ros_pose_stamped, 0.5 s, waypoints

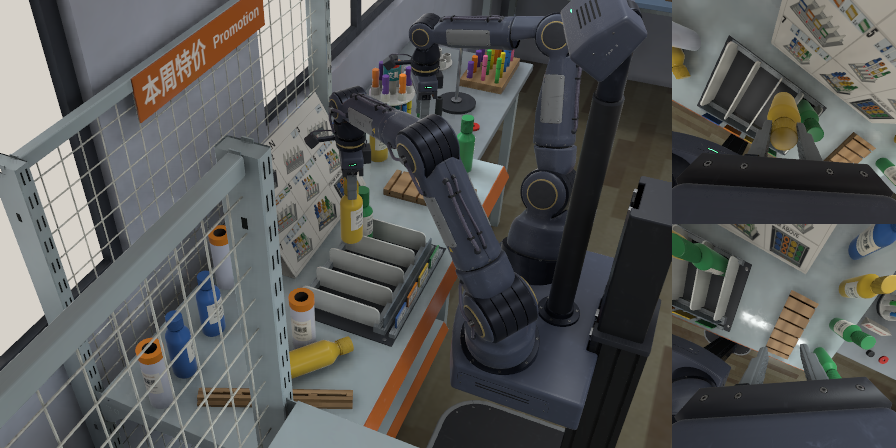R 425 -341 272, 0 0 -100, 51 -86 0, 45. L 482 -38 227, -1 0 -100, 50 -87 0, 33. Base. Camera -113 1234 1278, 35 -69 -64, -90 -43 -2
right_pose: {position: {x: 0.4252, y: -0.3414, z: 0.2724}, orientation: {x: -0.964, y: -0.266, z: 0.000, w: 0.002}}
right_gripper: {position: 0.0452}
left_pose: {position: {x: 0.4817, y: -0.0378, z: 0.2275}, orientation: {x: -0.966, y: -0.260, z: 0.005, w: 0.000}}
left_gripper: {position: 0.0331}
base: {forward: 0.0000, left: 0.0000, turn_left: 0.000}

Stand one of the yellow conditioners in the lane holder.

right_pose: {position: {x: 0.4252, y: -0.3415, z: 0.2725}, orientation: {x: -0.964, y: -0.265, z: 0.000, w: 0.001}}
left_pose: {position: {x: 0.4854, y: -0.0365, z: 0.1667}, orientation: {x: -0.966, y: -0.260, z: 0.005, w: 0.000}}
left_gripper: {position: 0.0004}
base: {forward: 0.0000, left: 0.0001, turn_left: 0.000}
